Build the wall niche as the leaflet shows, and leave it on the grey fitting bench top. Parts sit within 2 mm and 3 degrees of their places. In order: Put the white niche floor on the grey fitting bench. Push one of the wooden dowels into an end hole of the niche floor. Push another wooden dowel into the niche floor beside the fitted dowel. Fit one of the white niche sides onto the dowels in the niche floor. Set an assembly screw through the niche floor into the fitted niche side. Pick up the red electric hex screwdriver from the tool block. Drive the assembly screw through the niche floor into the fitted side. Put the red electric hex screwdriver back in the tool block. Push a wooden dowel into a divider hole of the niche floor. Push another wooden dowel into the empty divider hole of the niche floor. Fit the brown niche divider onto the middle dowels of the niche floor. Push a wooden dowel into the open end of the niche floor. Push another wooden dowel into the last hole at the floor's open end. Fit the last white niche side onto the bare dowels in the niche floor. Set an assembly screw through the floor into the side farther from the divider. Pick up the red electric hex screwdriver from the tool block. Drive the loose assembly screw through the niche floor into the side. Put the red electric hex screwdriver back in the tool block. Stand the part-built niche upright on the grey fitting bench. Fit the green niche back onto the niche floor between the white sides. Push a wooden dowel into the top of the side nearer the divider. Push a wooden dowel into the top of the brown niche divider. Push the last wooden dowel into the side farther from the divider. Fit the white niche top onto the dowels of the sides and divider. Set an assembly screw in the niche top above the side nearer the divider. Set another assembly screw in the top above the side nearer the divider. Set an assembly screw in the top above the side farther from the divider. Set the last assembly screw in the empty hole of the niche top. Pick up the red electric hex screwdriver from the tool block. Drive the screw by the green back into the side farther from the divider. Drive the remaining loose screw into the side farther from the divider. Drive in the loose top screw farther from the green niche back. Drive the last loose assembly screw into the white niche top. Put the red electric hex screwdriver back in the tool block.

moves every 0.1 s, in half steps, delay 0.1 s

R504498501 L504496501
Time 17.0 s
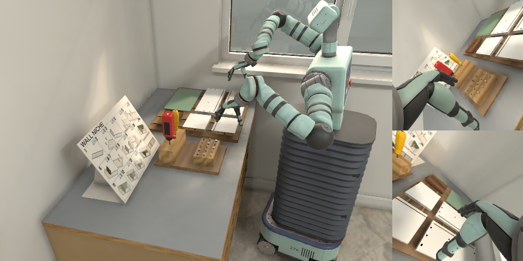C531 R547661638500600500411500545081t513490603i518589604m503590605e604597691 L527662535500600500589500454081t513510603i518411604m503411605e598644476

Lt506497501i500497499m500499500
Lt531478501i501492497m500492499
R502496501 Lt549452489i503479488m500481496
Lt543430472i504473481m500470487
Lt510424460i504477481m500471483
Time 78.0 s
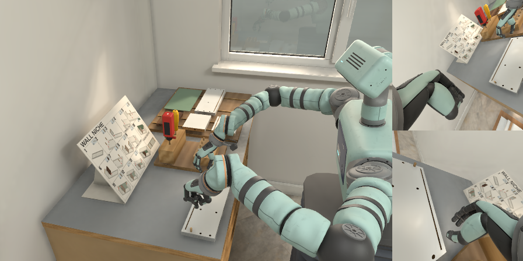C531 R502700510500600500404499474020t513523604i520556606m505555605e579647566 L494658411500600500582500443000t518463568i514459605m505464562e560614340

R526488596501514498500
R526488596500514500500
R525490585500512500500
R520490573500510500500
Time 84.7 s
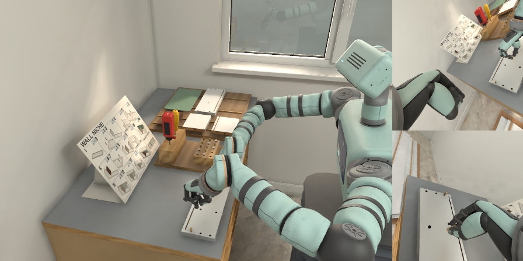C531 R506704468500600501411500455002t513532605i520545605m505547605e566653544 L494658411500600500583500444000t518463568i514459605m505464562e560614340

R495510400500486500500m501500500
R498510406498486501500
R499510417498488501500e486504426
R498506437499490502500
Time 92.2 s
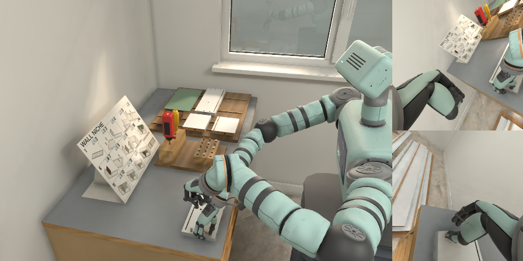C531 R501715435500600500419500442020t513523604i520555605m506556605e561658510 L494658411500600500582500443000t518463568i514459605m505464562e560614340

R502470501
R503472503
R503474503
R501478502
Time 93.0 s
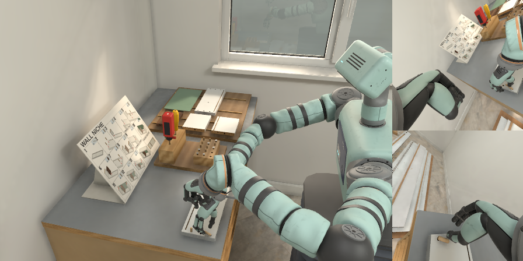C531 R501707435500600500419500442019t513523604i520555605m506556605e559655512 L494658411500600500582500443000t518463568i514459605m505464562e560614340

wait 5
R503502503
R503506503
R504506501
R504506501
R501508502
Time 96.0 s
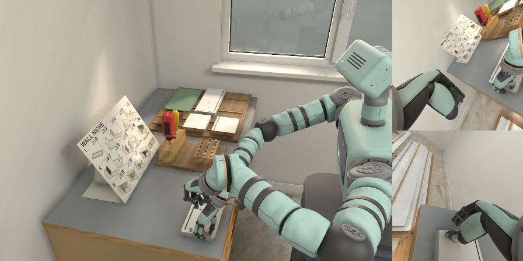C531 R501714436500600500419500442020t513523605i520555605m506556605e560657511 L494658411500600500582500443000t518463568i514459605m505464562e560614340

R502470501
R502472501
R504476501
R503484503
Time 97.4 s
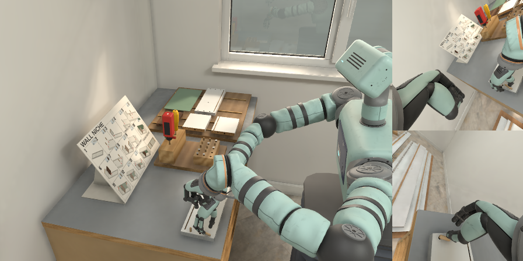C531 R501707436500600500419500442020t513523605i520555605m506556605e559654512 L494658411500600500582500443000t518463568i514459605m505464562e560614340

R502506501
R502506501
R501506502
R501506502
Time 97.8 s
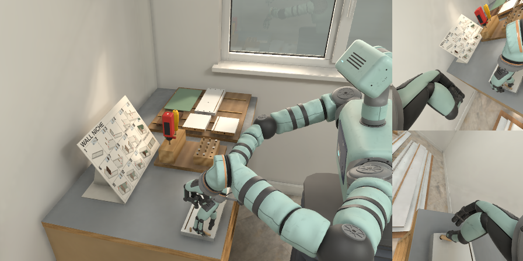C531 R501710435500600500419500442020t513523605i520555605m506556605e560655511 L494658411500600500582500443000t518463568i514459605m505464562e560614340

R502506501
R502508501
R501508502
R501506502
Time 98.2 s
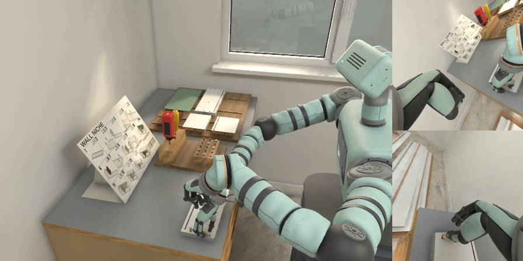C531 R501712435500600500419500442020t513523605i520555605m506556605e560656511 L494658411500600500582500443000t518463568i514459605m505464562e560614340

R502504501
R502506501
R502506501
R502504501
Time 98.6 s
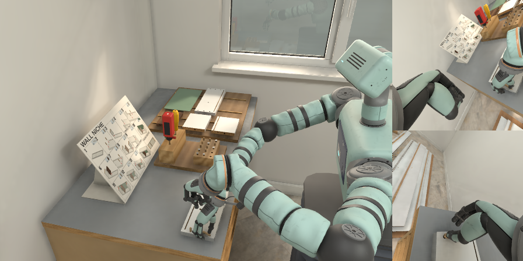C531 R501714435500600500419500442020t513523605i520555605m506556605e560658510 L494658411500600500582500443000t518463568i514459605m505464562e560614340

R504502501
hold
hold
R501498502t501500499
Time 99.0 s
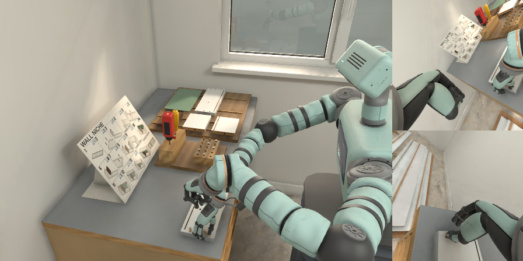C531 R501715435500600500419500442020t512523605i520555605m506556605e561658510 L494658411500600500582500443000t518463568i514459605m505464562e560614340

hold
R502494501
R504482501
R504474501
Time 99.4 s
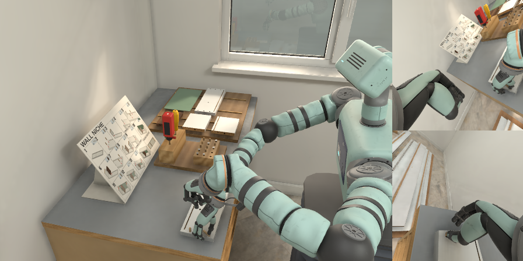C531 R500715435500600500419500442019t513523604i520555605m506556605e561658509 L494658411500600500582500443000t518463568i514459605m505464562e560614340

R503472503
R501472502t500500501
R502474501
R504480501
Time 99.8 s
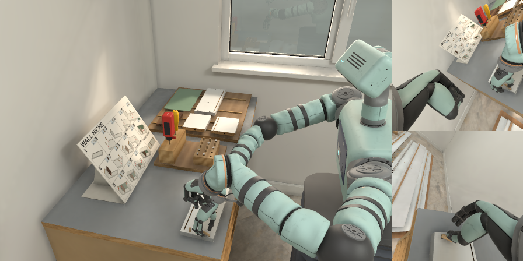C531 R500710435500600500419500442020t513523604i520555605m506556605e560656511 L494658411500600500582500443000t518463568i514459605m505464562e560614340

R503488503
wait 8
Rt500499500i501501500
Rt500494501i500508502m499494496
Rt499483501i497520502m499485484
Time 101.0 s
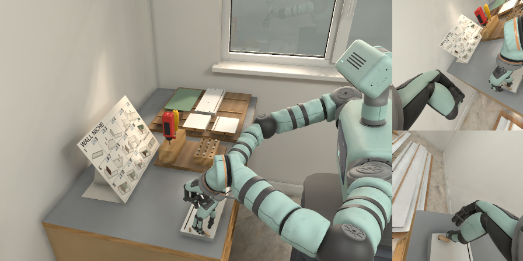C531 R501708435500600500419500442020t513523605i520555605m506556605e559654511 L494658411500600500582500443000t518463568i514459605m505464562e560614340

Rt499473500i494528500m499481468
Rt500472498i494525497m499488465
Ri498515497m500495477
Ri498506498m501500488
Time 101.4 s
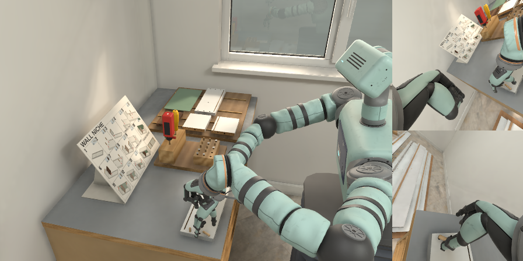C531 R501708435500600500419500442048t512499606i515583606m504536575e559654511 L494658411500600500582500443000t518463568i514459605m505464562e560614340

Ri498502499m501500495
hold
R504498501501498502500t500507501i499497501
R503502503505494505500t500511497i500491500
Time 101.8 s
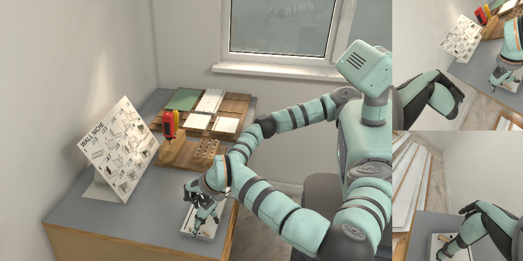C531 R501708435500600500419500442060t513490603i513589604m505536563e559654511 L494658411500600500582500443000t518463568i514459605m505464562e560614340

R503506505508488508500t500514491i500485492
R504510507512484511500t500512487i500487489
R506514510513480512500t500511489i500490487
R506516510515478514500t501511494i501491493
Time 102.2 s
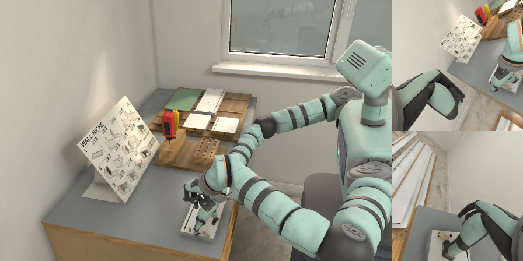C531 R500710436494600506424499435037t513505597i513573598m505536563e559655512 L494658411500600500582500443000t518463568i514459605m505464562e560614340

R506516510514478516500t501511497i501490497
R506514508513480514500t501510499i501490499
R506512508512484511500t500503500i500499500
R505506505508490508500t500501499i500499499m500500498
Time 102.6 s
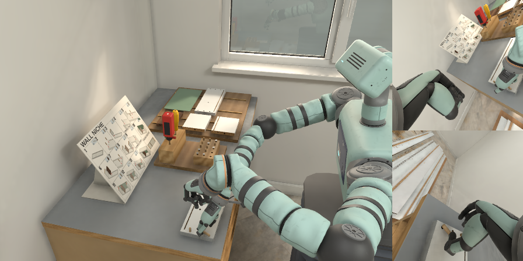C531 R501714438482597514436499423019t514518591i514562591m505536563e560656513 L494658411500600500582500443000t518463568i514459605m505464562e560614340

R503502503505494503500t499497500i500496500m500500499
Rt500501500
Rt500503500m500500501
R501496502499500502500t501504500i500498500
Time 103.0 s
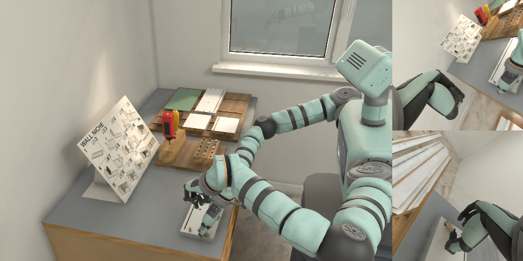C531 R501715439477596518440500420017t513518590i514558591m505536562e560656513 L494658411500600500582500443000t518463568i514459605m505464562e560614340

Rt501504500
R503496503500500500500t500500499i500498500
R504496501t500499500i500499500
Rt500499500
Rt500502500i500497499m500500499
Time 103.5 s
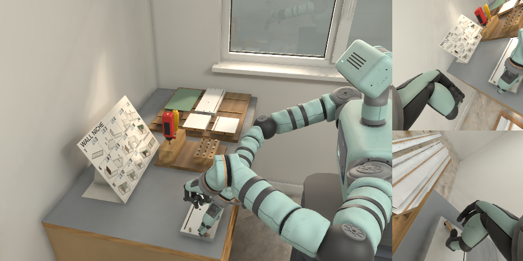C531 R501715439477596518440500420012t514521590i514555591m505536562e560656513 L494658411500600500582500443000t518463568i514459605m505464562e560614340

Rt500502500i500501500m500501500
Ri500501500
Rm500500501
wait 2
R503502503t500501500i500499500
R503506503t500502499i500498499m500500499
